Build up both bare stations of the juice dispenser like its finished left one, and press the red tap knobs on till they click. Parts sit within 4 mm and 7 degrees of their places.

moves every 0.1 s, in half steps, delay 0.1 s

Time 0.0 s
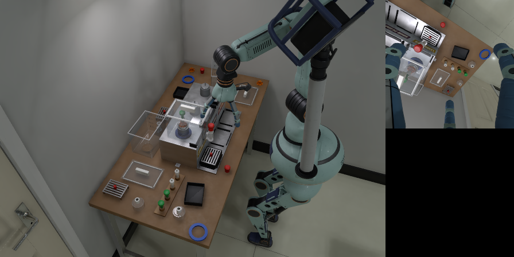C546 R524724491500600499464500407142t500418647i571541647m429541647e603644522

hold
Rt500498499i502501499m498501499
Rt500490495i509505495m491505495
Rt500481488i518510489m482510489
Rt500477483i521512484m479512484
Rt500482485i517510486m483510486
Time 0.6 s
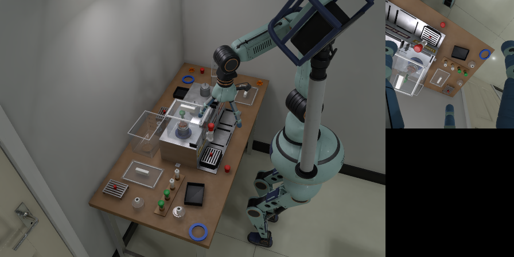C546 R524724491500600499464500407142t500405639i582547640m418547640e603644522

hold
hold
hold
hold
R500492500
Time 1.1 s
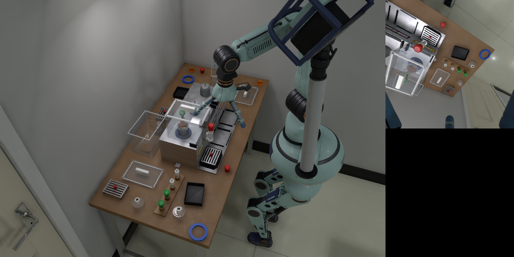C546 R524724491500600499464500407142t500391627i595555629m405555629e603644521

R499476501e501480499
R497462500e500460497
R496458501501500501500e500450497
R496472501500500500500e499454496
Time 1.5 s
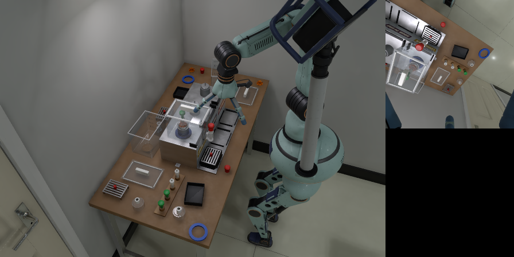C546 R524718491500600499464499407142t500391627i595555629m405555629e604640521

R501486499e497470497
R504500499
hold
R504498499500500500500
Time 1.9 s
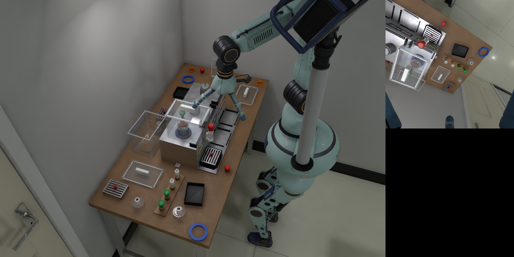C546 R523715491500600499464500407142t500391627i595555629m405555629e603633521

hold
Rt500501501i499500501m501500501
R492510494t500512510i489494508m511494508
R485524482
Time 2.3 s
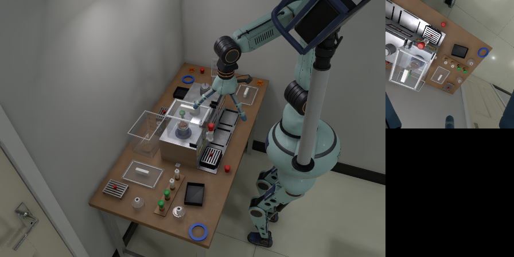C546 R524715491500600499464500407142t500391627i595555629m405555629e603633521

R473544467t500512509
R461562457t500512509i492495506m508495506
R456574450t500511508i488493509m512493509
R458578446t500511507i488493509m512493509
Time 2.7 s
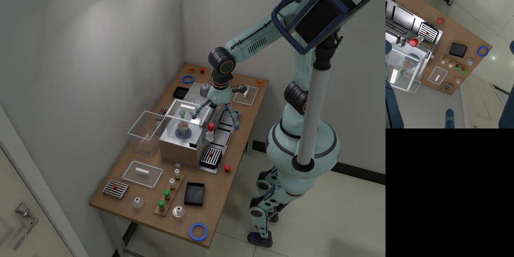C546 R518724485500600500463500407142t500406639i584549637m416549637e594634517

R461578446t500511505i489493507m511493507
R463576446t500509502i488493503m512493503
R465578445t500507501i489493501m511493501
R468580442t500504500i489494500m511494500
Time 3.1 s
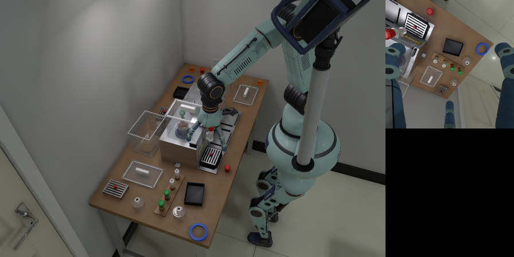C546 R509741473501600500463500407142t500420647i570540646m430540646e578639508

R471582442t500503500i490494500m510494500
R475580443t500505500i489494500m511494500
R478580443t500510500i489494500m511494500
R480582441t500511500i496498500m504498500
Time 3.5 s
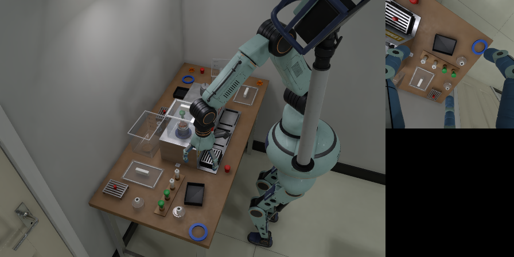C546 R504757462501600500463501407124t500424647i558533647m442533647e563647498

R483584441t500510500i496497500m505497500
R485582442t500509500i497498500
R486582443t500508500
R490584442t500504500i491495500m509495500
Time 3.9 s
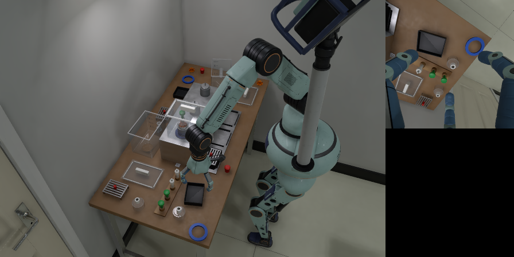C546 R499777447501600500463501407101t500438647i550528647m451528647e552659486

R493584442t500522498i468482493m532481493
R495584443t500502500i500501500m499500500
R496586445
R499586445t500491500i517510502
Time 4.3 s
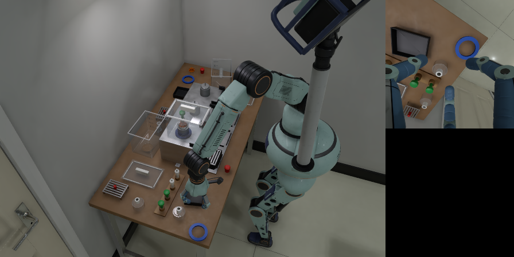C546 R497796435501600500463501407061t500454646i530518644m470517644e544673475

R499582450m492505500
R500580458
R502566470
R501550482
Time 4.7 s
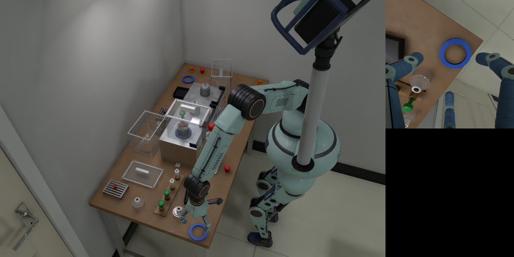C546 R497815424501600500463501407093t500445646i547527646m453527647e540689465

R500526492
R500510497
hold
hold
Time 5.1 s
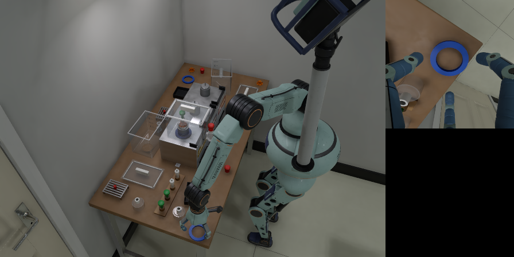C546 R497822421500600500463500407093t500445646i547528646m453527647e539695462

hold
R501508501
R501520501
R501530501
R500532500
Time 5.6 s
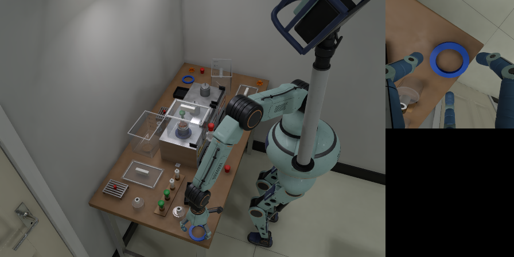C546 R497824421500600500463500407093t500445646i547528646m453527647e539697462

R500530500
R500526500
R500522500
R500518500
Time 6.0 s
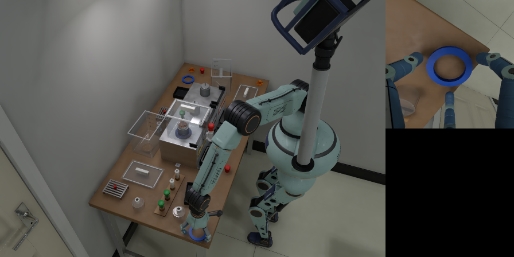C546 R497831421500600500463500407093t500445646i547528646m453527647e538702461

R500514500
R501514501t500502500i498499500m501500500
Rt500513500i489494500m511494500
R501512501
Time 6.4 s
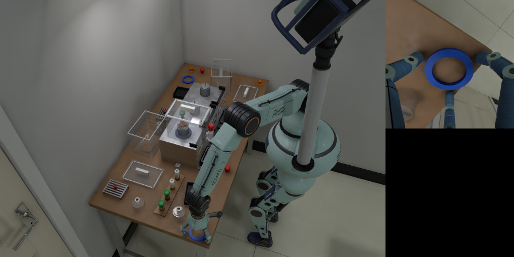C546 R497832421500600499463499407093t500445646i548527646m453527646e537704461

R501510501i489494501
Rt500507500
Rt500502500i495498500m504498500
R501510501t500504499i493496499m507496499
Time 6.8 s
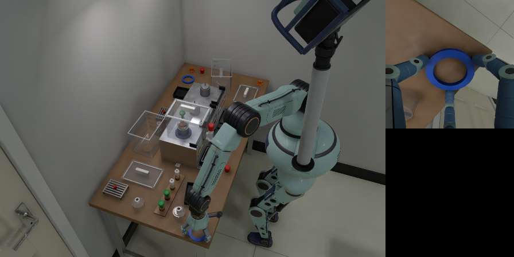C546 R497832421500600499463499407078t500454647i541524646m459523646e537704461

hold
Rt500506499i491495499m508496499
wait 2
R500480506
R501450513
R504422527
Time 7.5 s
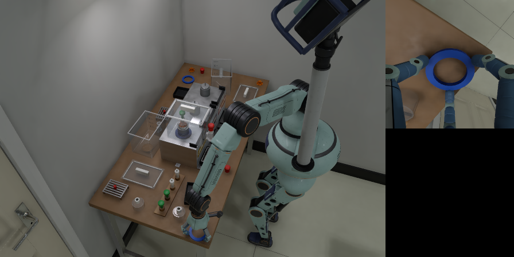C546 R497831422500600500463500407076t500454646i540523646m460523646e537702461

R510408541
R510404552
R511410559
R513412564
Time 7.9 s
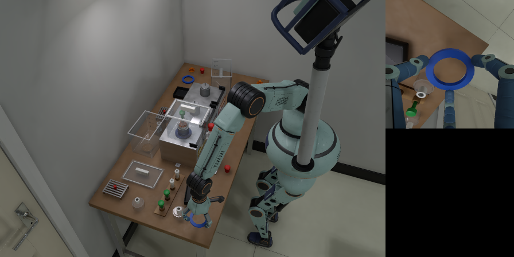C546 R499812430500600499463499407076t500454646i540523646m460523646e541684469

R511412565
R510412567
R508412568
R508414565
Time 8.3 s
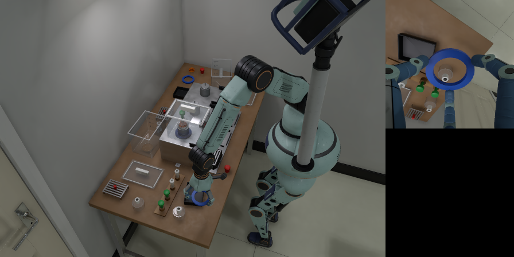C546 R501793444500600499463499407076t500454646i540523646m460523646e547666481

R507414566
R508414568
R507414569
R505416568
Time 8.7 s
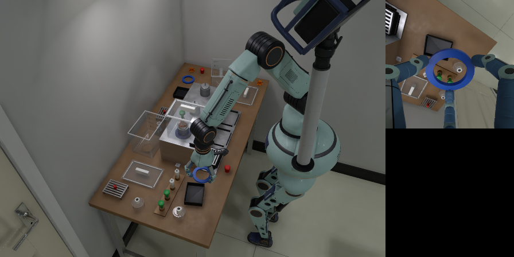C546 R503774459500600499463499407076t500454646i540523646m460523646e557652494

R503416568
R503416568
R503416571
R501420575
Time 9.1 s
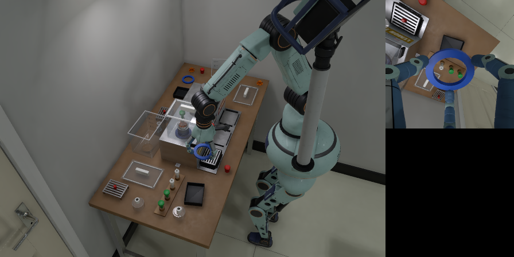C546 R504755474500600499463499407076t500454646i540523646m460523646e569643505

R500426579
R498436586
R498448595
R498464600
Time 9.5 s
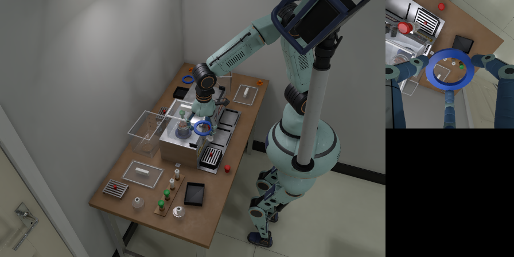C546 R505739492500600499463499407076t500454646i540523646m460523646e580638514

R497476605
R493488609
R490498609
R488506607
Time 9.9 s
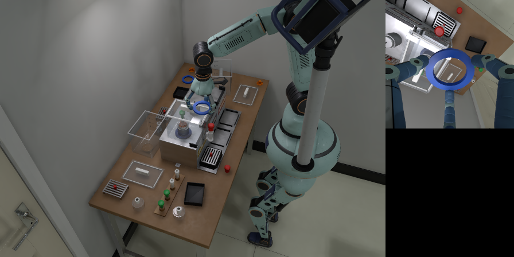C546 R504733512500600499463499407076t500454646i540523646m460523646e584636519

R487512609504500499500
R485520607
R483526605m507495500
R481538600
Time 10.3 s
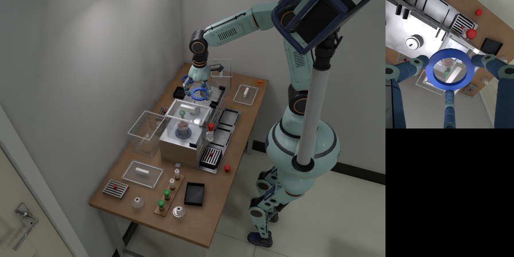C546 R502734536500600499464500407076t500454646i540523646m460523646e579638524

R481552595
R484570583
R486582571
R487594555
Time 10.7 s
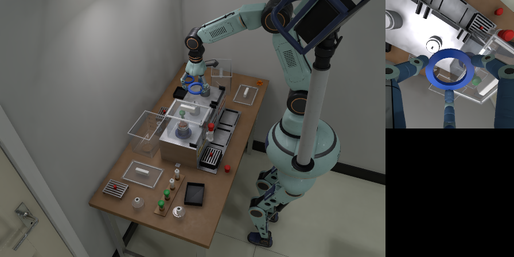C546 R498745559501600500464500407076t500454646i540523646m459523647e570643532

R489600542
R491602531
R494592520500500500500
R497572511
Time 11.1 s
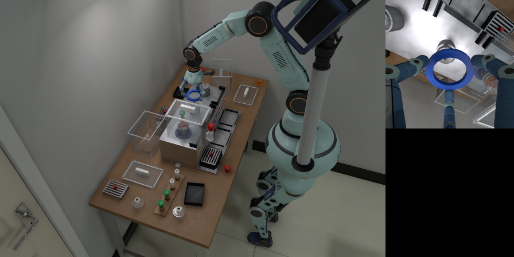C546 R495767569501600500463500407076t500454646i540523646m459523647e558652540

R499550504
R500524500
R500506500
hold
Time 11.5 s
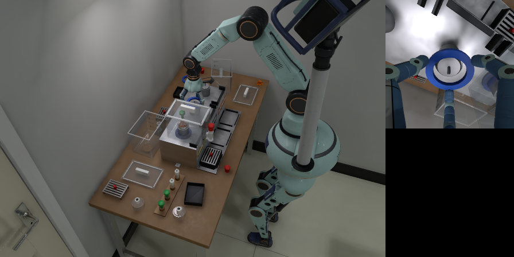C546 R495778571501600500463500407076t500454646i540523646m459523647e552657543

hold
R501502501499500501500
R503506503497500503500
R504510504497500503500i493495500m508496499
R503510503
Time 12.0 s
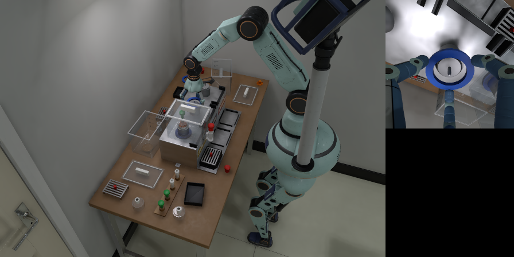C546 R495779571500600499463499407076t500454646i540523646m459523647e552657544

R500510500499500501500
R500512500
R500512500
R500510500
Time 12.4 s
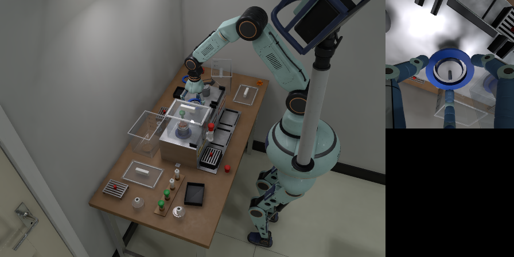C546 R495781572499600498464497407076t500454646i541523647m460523647e552658545

R500510500
R500512500
R500512500
R500510500
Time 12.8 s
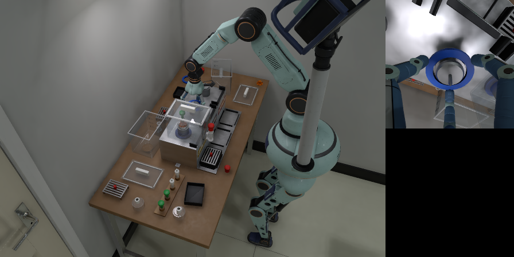C546 R496784572499600498464497407076t500454646i541523647m460523647e551659545

R500510500
R500512500
R500512500
R500510500
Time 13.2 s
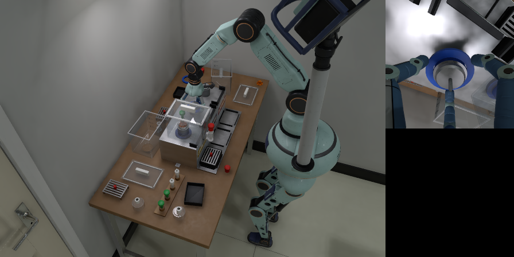C546 R496786572499600498464497407076t500454646i541523647m460523647e549660546

R500510500
R500512500
R500512500
R500510500
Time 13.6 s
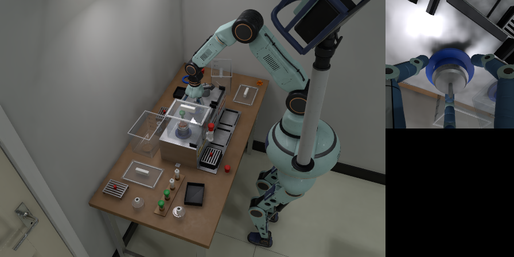C546 R495789572499600498464497407076t500454646i541523647m460523647e548662546

R500510500
R500512500
R500512500
R500510500
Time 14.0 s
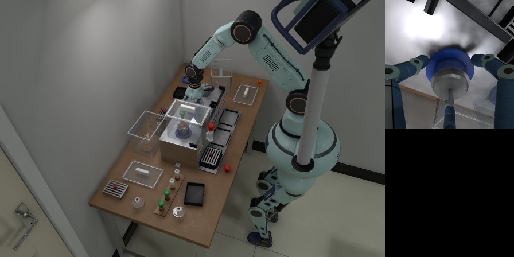C546 R496791572499600498463497407076t500454646i541523647m460523647e547663547

R500510500
R500512500
R500512500
R500510500
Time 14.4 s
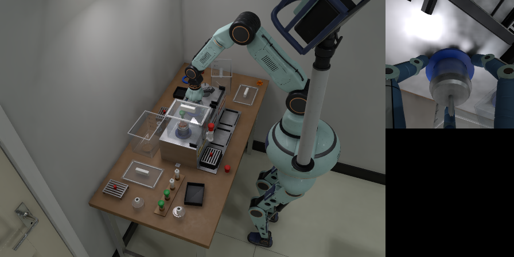C546 R495794572499600498463497407076t500454646i541523647m460523647e546664548

R500510500
R500500500
hold
hold
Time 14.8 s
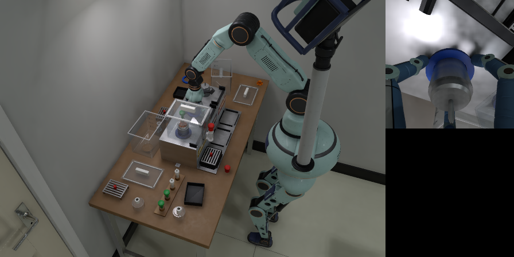C546 R496795572499600498463498407076t500454646i541523647m460523647e545665548

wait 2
Ri492496499m507495499
Rt500505500i493497499m506496499
Rt500502500i497499500m502498500
Rt500499500i501500500m500501500
Rt500497500i503501500m498502500
Rt500495500i504502500m496503500
Rt500493500i505503500m494503500
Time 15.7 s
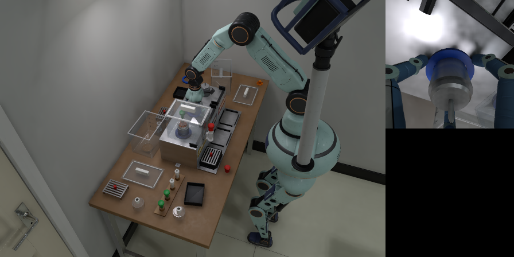C546 R496795572499600498463498407078t500453646i542523647m459523647e546665548

Rt500494500i503502500m496502500
hold
R500498500t500499500
R500480500t500501500i500501500
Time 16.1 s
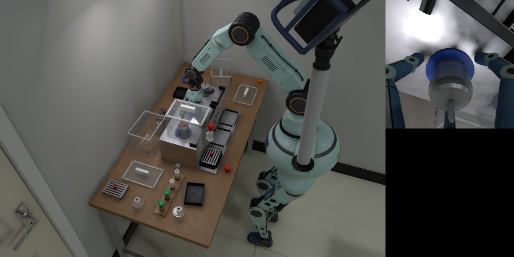C546 R496795572499600498463498407090t500446646i546526647m454526647e546665548

R500456503t500499500i502502500m498501500
R503432511
R504414521
R503422542501500499500
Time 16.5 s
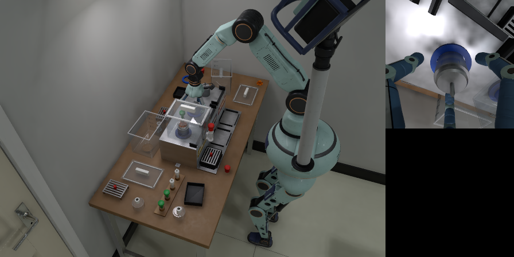C546 R496786573498600498463497407092t500446646i547527647m453527647e550660546

R498444564
R483470582501500499500
R464490589
R445508578501500499500
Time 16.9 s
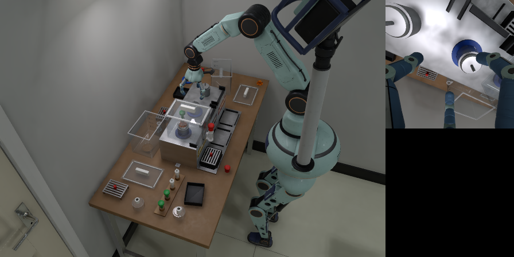C546 R495773586499600499464498407094t500445646i547527647m453527647e554658549

R432520562503500500500
R439522541503500500500
R456518524503500500500
R476512510
